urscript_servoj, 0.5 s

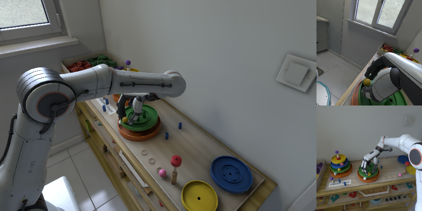R joints -2 22 89 5 116 -137, 500 176 100, -34 11 -93, -15 97 17, 33, tips 22 39 177, 34 93 178, 9 94 178, -14 57 93, -30 55 85. Torso joints 348. Base. Camera 215 -412 663, 49 62 -61, 79 -61 2
servoj([-0.0365, 0.3908, 1.5598, 0.0922, 2.0175, -2.3947])
rq_move(192)
set_thumb([0.022, 0.039, 0.177])
set_index([0.034, 0.093, 0.178])
set_middle([0.009, 0.094, 0.178])
set_ring([-0.014, 0.057, 0.093])
set_little([-0.030, 0.055, 0.085])
set_torso([0.348])
set_base([0.000, 0.000, 0.0000])

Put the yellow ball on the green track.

servoj([-0.0360, 0.3729, 1.5260, 0.0643, 2.0730, -2.3899])
set_thumb([0.021, 0.039, 0.177])
set_ring([-0.014, 0.057, 0.094])
set_base([0.000, 0.000, 0.0001])
